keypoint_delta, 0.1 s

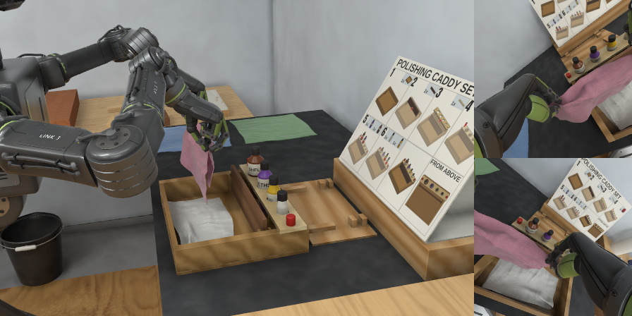R -87 395 1018, -1 100 6, 97 0 23, 0, tips 12 46 121, 22 45 124, 6 60 123, -10 43 56, -22 42 50. L -133 390 1215, 1 100 -6, -98 0 -22, 0, tips 15 -37 123, 25 -48 125, 5 -55 123, -10 -43 56, -22 -42 51. Base. Camera 591, -2 39 92, 100 5 0

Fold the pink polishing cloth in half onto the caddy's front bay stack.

R510500480500500500500500500t505508497i498492496m500499500r500500500l501500500 L509501479499500501499500501t501486495i495510496m500503499r500500500l500500500 B500500500
